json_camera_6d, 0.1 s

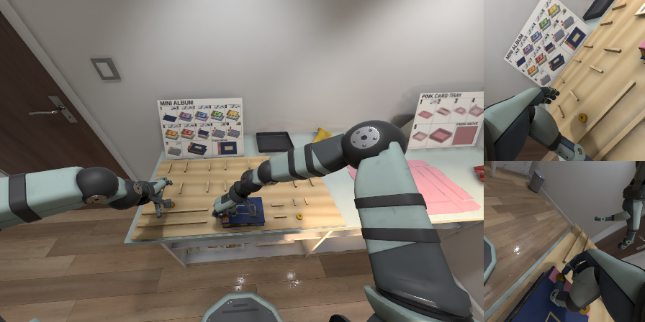R -62 207 591, 2 76 65, -100 6 -4, 7, tips 14 25 91, 15 51 92, 6 38 53, -9 36 47. L -270 135 570, -1 71 70, 7 70 -71, 81, tips 13 25 94, 18 -104 95, 4 -105 96, -11 -105 93. Base. Camera 616, 0 -71 -71
{"right": {"position": [-0.062, 0.207, 0.591], "rotation": [0.068, 0.653, -0.755, -0.998, 0.056, -0.042], "gripper": 0.007, "thumb": [0.014, 0.025, 0.091], "index": [0.015, 0.051, 0.092], "middle": [0.006, 0.038, 0.053], "ring": [-0.009, 0.036, 0.047]}, "left": {"position": [-0.270, 0.135, 0.570], "rotation": [0.998, -0.042, 0.053, 0.068, 0.698, -0.713], "gripper": 0.081, "thumb": [0.013, 0.025, 0.094], "index": [0.018, -0.104, 0.095], "middle": [0.004, -0.105, 0.096], "ring": [-0.011, -0.105, 0.093]}, "base": [0.000, 0.000, 0.000]}

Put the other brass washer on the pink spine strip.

{"right": {"position": [-0.062, 0.205, 0.589], "rotation": [0.068, 0.652, -0.755, -0.998, 0.056, -0.042], "gripper": 0.009, "thumb": [0.014, 0.024, 0.091], "index": [0.015, 0.052, 0.092], "middle": [0.006, 0.038, 0.053], "ring": [-0.009, 0.035, 0.047]}, "left": {"position": [-0.270, 0.136, 0.570], "rotation": [0.998, -0.042, 0.054, 0.068, 0.698, -0.713], "gripper": 0.081, "thumb": [0.013, 0.026, 0.094], "index": [0.018, -0.103, 0.095], "middle": [0.004, -0.105, 0.096], "ring": [-0.011, -0.104, 0.093]}, "base": [0.000, 0.000, 0.000]}
